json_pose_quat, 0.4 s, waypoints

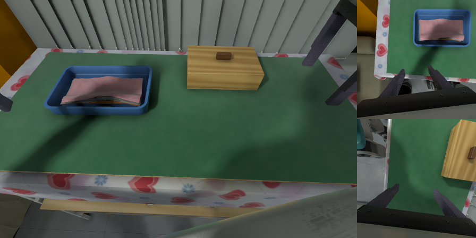R 376 -397 193, 1 0 -100, 97 -24 1, 118. L 443 314 198, 19 -1 -98, -5 -100 0, 80. Base. Head -12 53. Camera 142 -16 457, 58 -13 -80, -22 -98 0
{"right": {"position": [0.376, -0.397, 0.193], "rotation": [0.003, 0.789, 0.615, 0.004], "gripper": 0.118}, "left": {"position": [0.443, 0.314, 0.198], "rotation": [0.002, 0.995, -0.027, 0.096], "gripper": 0.080}, "base": [0.000, 0.000, 0.000], "head": [-0.217, 0.930]}

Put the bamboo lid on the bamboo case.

{"right": {"position": [0.321, -0.420, 0.201], "rotation": [-0.001, 0.789, 0.615, 0.001], "gripper": 0.126}, "left": {"rotation": [0.001, 0.995, -0.027, 0.096]}}
